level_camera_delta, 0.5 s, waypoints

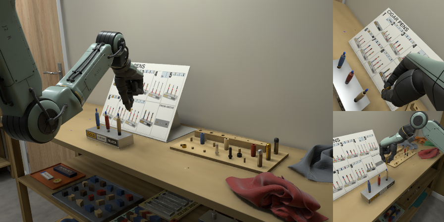R -144 262 1106, 4 100 8, 28 -8 96, 0, tips 19 45 149, 22 67 150, 8 54 76, -13 51 67. Camera 414, -1 26 97, 100 4 0

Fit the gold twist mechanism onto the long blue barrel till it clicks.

R365484583501502501500t502511497i502490496m500500500r500499501
